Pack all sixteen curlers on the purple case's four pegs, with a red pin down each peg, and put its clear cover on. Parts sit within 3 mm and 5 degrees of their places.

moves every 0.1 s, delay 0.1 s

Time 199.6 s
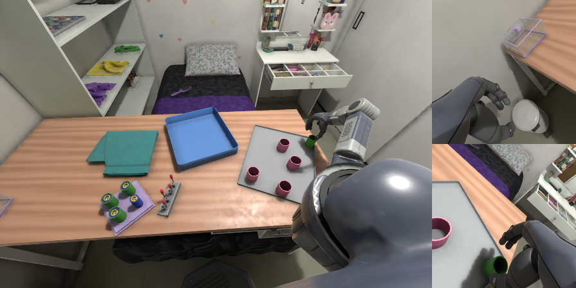C549 R619642389499600500485500599051t515513625i524580626m506580626r490540566l479539560e586608300 L357626241500600500598500481029t514475624i524431625m506431625r490460566l479461560e423630199 E474549

R506509502
hold
hold
hold
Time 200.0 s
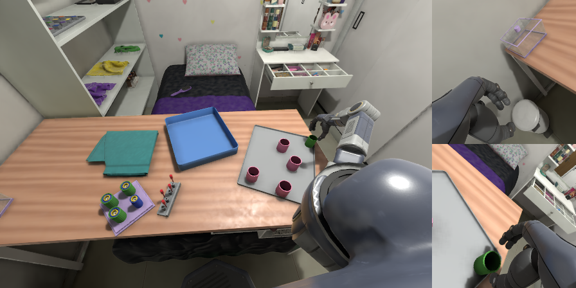C549 R624646391500600500489500599051t515513625i524580626m506580626r490540566l479539560e587605302 L357626241500600500598500481029t514475624i524431625m506431625r490460566l479461560e423630199 E474549

hold
hold
R499499499
R498499498
R498499498
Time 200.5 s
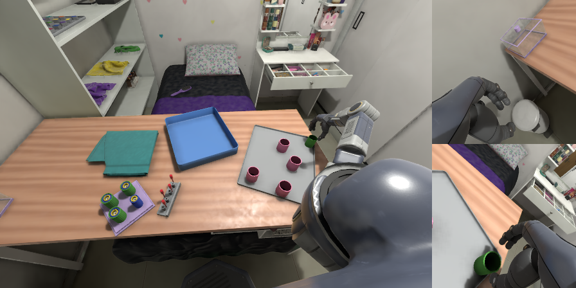C549 R623646391500600500489500599051t515513625i524580626m506580626r490540566l479539560e587605302 L357626241500600500598500481029t514475624i524431625m506431625r490460566l479461560e423630199 E474549

hold
hold
R499502498
R499507497
R499513496
